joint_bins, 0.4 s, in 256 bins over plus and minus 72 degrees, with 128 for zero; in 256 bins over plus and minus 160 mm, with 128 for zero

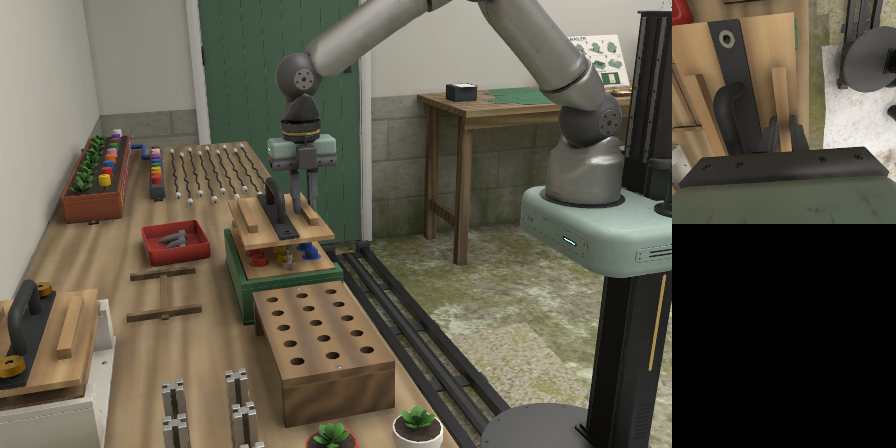R joints -5 38 -3 84 2 58 -88, 630 32 145, 0 0 -100, -100 0 0, 15. Torso joints 502. Camera 849 1090 486, -24 -91 -33, -96 26 -3

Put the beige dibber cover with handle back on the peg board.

128 129 128 128 128 127 128 0 128
